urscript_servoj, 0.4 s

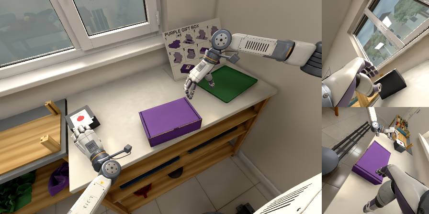R joints 73 43 -71 87 98 -77 -43, 558 -173 990, -5 -15 -99, 10 98 -15, 96, tips 15 -11 123, 21 104 125, 4 105 126, -13 106 122, -28 104 103. L joints 30 52 -64 93 -63 -63 122, 643 350 931, 87 24 -42, -41 -11 -91, 28, tips 15 -26 124, 21 -68 126, 4 -68 125, -12 -69 122, -27 -71 109. Torso joints 737. Base. Camera 157 179 1440, 65 -24 -72, -43 -90 -9
servoj([1.2773, 0.7549, -1.2458, 1.5238, 1.7144, -1.3398, -0.7591]) # right
rq_move(0) # right
set_thumb([0.015, -0.011, 0.123]) # right
set_index([0.021, 0.104, 0.125]) # right
set_middle([0.004, 0.105, 0.126]) # right
set_ring([-0.013, 0.106, 0.122]) # right
set_little([-0.028, 0.104, 0.103]) # right
servoj([0.5219, 0.9020, -1.1122, 1.6186, -1.1005, -1.1046, 2.1228]) # left
rq_move(181) # left
set_thumb([0.015, -0.026, 0.124]) # left
set_index([0.021, -0.068, 0.126]) # left
set_middle([0.004, -0.068, 0.125]) # left
set_ring([-0.012, -0.069, 0.122]) # left
set_little([-0.027, -0.071, 0.109]) # left
set_torso([0.737])
set_base([0.000, 0.000, 0.0000])

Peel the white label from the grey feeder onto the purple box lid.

servoj([1.2777, 0.7556, -1.2455, 1.5250, 1.7147, -1.3402, -0.7585]) # right
set_thumb([0.015, -0.011, 0.124]) # right
set_index([0.021, 0.105, 0.124]) # right
set_middle([0.004, 0.106, 0.126]) # right
set_ring([-0.013, 0.105, 0.121]) # right
servoj([0.5988, 0.8359, -1.1136, 1.4569, -1.1124, -1.0167, 2.1753]) # left
rq_move(204) # left
set_thumb([0.015, -0.030, 0.124]) # left
set_index([0.021, -0.063, 0.126]) # left
set_middle([0.004, -0.063, 0.125]) # left
set_ring([-0.012, -0.064, 0.122]) # left
set_little([-0.027, -0.066, 0.109]) # left
set_base([0.000, 0.000, -0.0003])
